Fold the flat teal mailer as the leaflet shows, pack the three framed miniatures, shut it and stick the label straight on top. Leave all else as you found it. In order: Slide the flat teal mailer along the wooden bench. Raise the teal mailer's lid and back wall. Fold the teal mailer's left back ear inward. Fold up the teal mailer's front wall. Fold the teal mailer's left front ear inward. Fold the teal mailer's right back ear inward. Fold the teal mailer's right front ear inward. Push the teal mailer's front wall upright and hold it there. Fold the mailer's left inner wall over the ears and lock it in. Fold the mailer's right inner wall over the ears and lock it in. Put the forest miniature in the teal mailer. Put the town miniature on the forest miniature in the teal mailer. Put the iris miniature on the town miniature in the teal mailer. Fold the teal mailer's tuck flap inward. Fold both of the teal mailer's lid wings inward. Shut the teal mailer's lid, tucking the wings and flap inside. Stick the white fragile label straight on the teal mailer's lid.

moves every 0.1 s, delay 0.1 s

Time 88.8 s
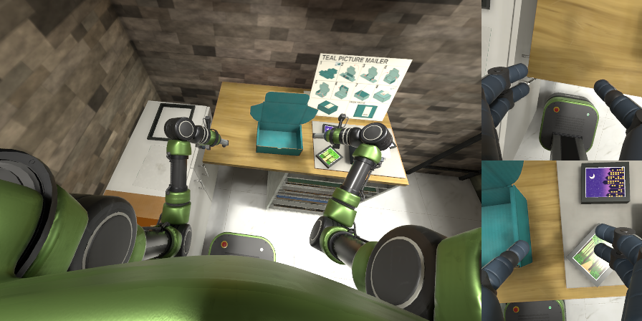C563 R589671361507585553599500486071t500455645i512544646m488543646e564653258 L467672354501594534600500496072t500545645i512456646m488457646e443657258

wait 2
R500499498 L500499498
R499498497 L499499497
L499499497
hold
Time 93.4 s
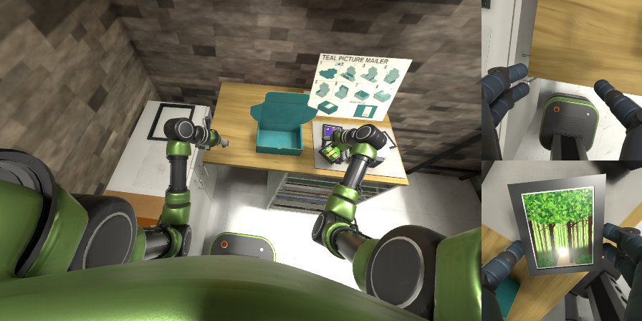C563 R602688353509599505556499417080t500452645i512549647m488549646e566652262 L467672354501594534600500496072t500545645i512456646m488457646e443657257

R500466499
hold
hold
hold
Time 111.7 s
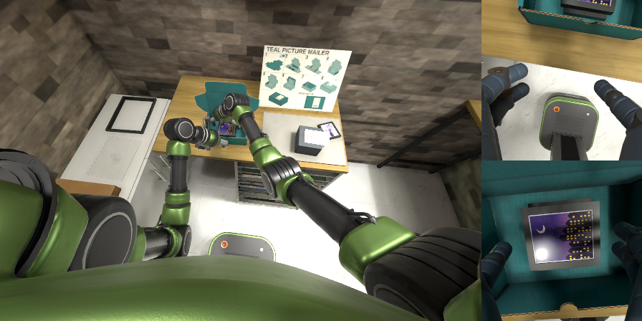C563 R479686394505596527599497490111t500435645i512563647m488564647e527630297 L467672353501594534600500496072t500545645i512456646m488457646e443657257

R525455487501507499500m500502500
R539460486501511499500
R550469487501514500500
R560478490501516500500
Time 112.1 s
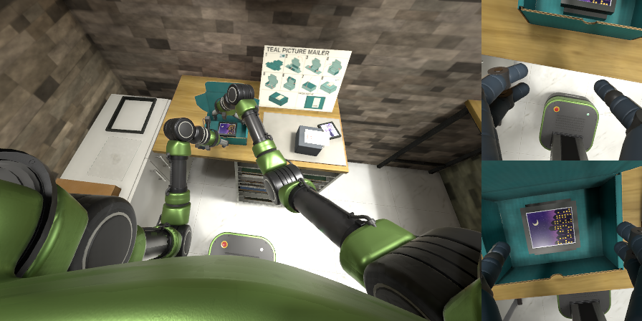C563 R485673391508596528599497484116t500433645i512566647m488566647e530634293 L467672353501594534600500496072t500545645i512456646m488457646e443657257

R564485494501517500500
R567491497501517499500
R568495499501517499500
R569498500500517499500
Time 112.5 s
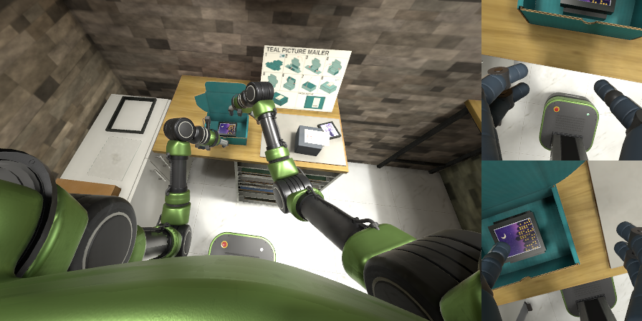C563 R505667389512595527594498466116t500433645i512566647m488566647e537639288 L467672353501594534600500496072t500545645i512456646m488457646e443657257

R568500501500518499500
R568501502500518500500
R568502503500518500500
R568503503500517500500
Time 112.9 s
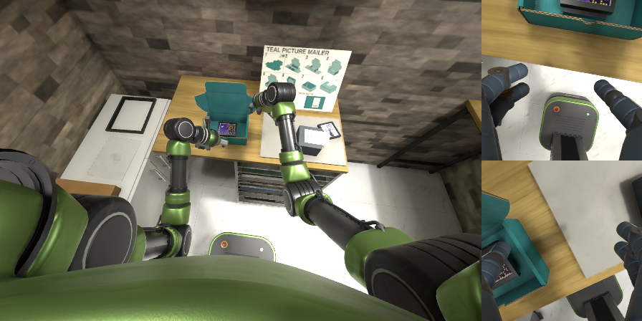C563 R527667389518595525586497448116t500433645i512566647m488566647e544642286 L467672353501594534600500496072t500545645i512456646m488457646e443657257

R568503503500517499500
R568503503500517499500
R568503503500517500500
R568503503500517500500
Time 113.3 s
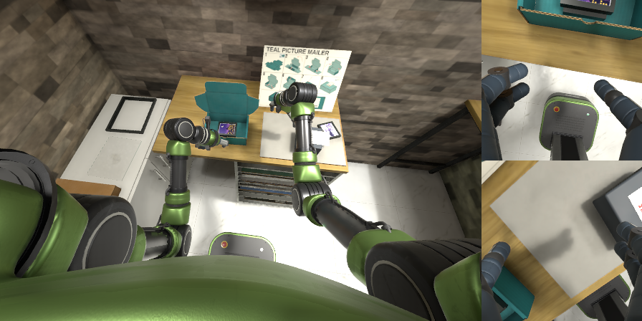C563 R549668390522595520574497433116t500433645i512566647m488566647e551643285 L467672353501594534600500496072t500545645i512456646m488457646e443657257

R568504503500517500500
R568505503499517500500
R567505503499517500500
R567505503500518500500
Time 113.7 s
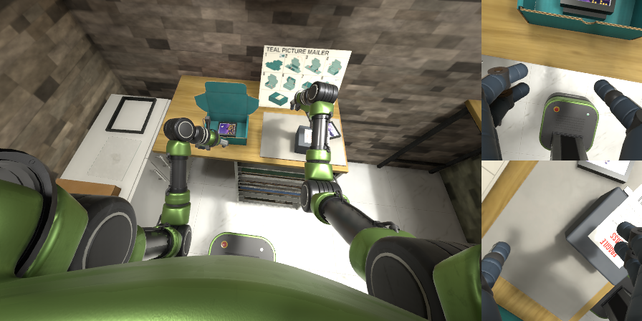C563 R572670391525596515560497420116t500433645i512566647m488566647e558642287 L467672353501594534600500496072t500545645i512456646m488457646e443657257

R567506503500518500500
R567508502500518500500
R567509502500518501500
R567511501500518501500
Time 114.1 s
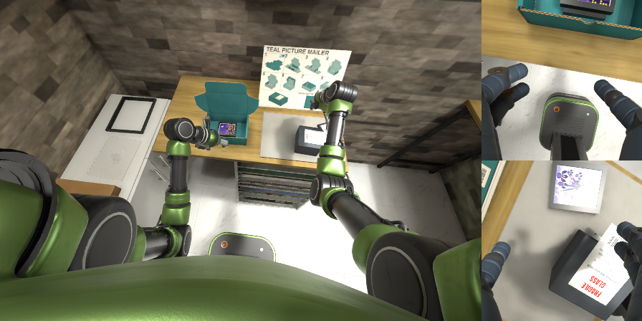C563 R594672393527596509542497409116t500433645i512566647m488566647e565639290 L467672353501594534600500496072t500545645i512456646m488457646e443657257

R556509501501515500500
R535506500
hold
R503500498500501500500
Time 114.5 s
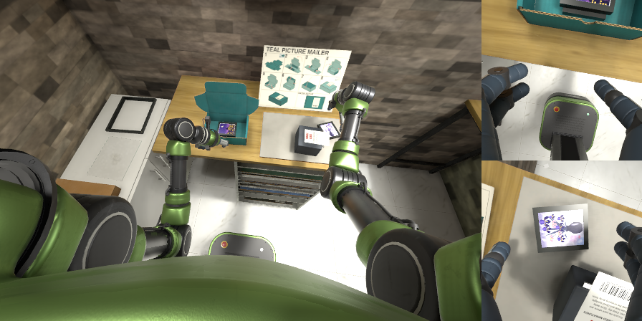C563 R612676393527596505526497403116t500433645i512566647m488566647e572635293 L467672353501594534600500496072t500545645i512456646m488457646e442657257

R499498499
hold
R499502499
R499518499
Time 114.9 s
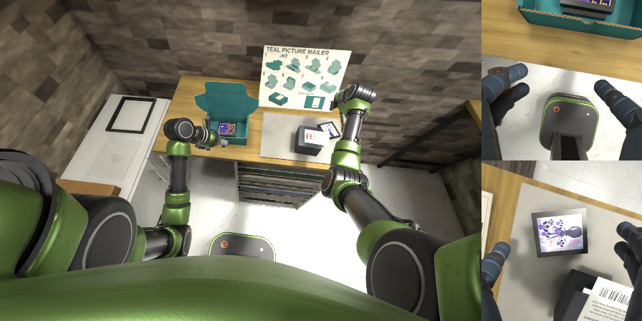C563 R614676393527596504525497403116t500433645i512566647m488566647e573634293 L467672353501594534600500496072t500545645i512456646m488457646e443657257

R498537499
R497550499
R497552499
R497544499
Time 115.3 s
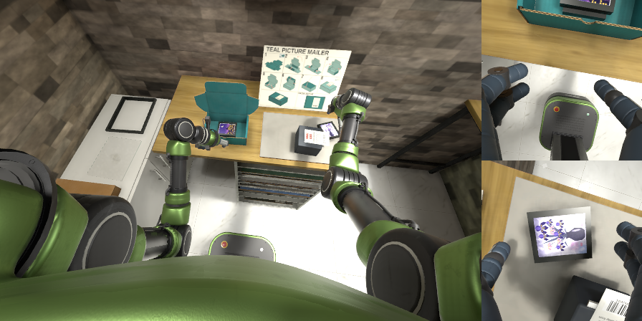C563 R613685393527596504525497403116t500433645i512566647m488566647e573635292 L467672353501594534600500496072t500545645i512456646m488457646e443657257

R498534499
R499520499
hold
hold
